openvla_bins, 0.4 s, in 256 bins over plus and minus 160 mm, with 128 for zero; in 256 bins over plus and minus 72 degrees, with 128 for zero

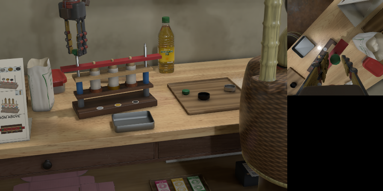R -257 -177 1663, 4 92 38, -87 -16 47, 42. Camera 742, -3 -92 -39

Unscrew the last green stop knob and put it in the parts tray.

129 128 127 132 212 163 81
